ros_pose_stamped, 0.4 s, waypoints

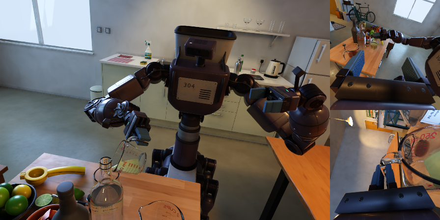R 651 -153 240, 82 56 -10, 11 -33 -94, 9. L 499 210 380, 22 -97 -14, -97 -23 5, 94. Camera 1176 -27 602, -90 -11 -42, -17 98 9
right_pose: {position: {x: 0.6514, y: -0.1532, z: 0.2397}, orientation: {x: -0.707, y: 0.229, z: -0.407, w: 0.531}}
right_gripper: {position: 0.0094}
left_pose: {position: {x: 0.4987, y: 0.2101, z: 0.3796}, orientation: {x: 0.601, y: -0.458, z: 0.502, w: 0.421}}
left_gripper: {position: 0.0940}

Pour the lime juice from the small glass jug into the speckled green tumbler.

right_pose: {position: {x: 0.6569, y: -0.1698, z: 0.2515}, orientation: {x: -0.681, y: 0.264, z: -0.381, w: 0.567}}
right_gripper: {position: 0.0000}
left_pose: {position: {x: 0.4985, y: 0.2100, z: 0.3797}, orientation: {x: 0.601, y: -0.458, z: 0.502, w: 0.421}}
